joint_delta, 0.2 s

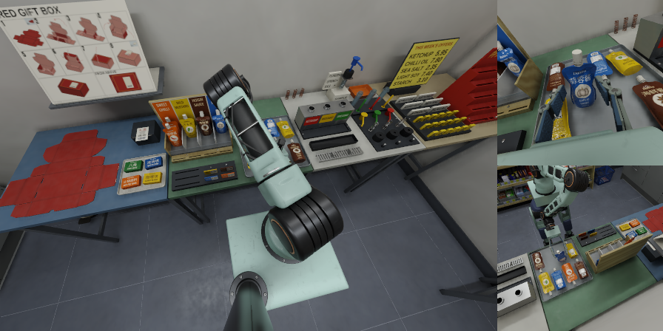R joints -19 74 -28 143 -2 -96 -151, 476 -74 84, 89 -2 -45, -3 -100 0, 70. Torso joints 438. Base. Camera -15 122 757, 49 -10 -87, -20 -98 0

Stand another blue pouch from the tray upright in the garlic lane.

R502506503496503499499518 B500500500
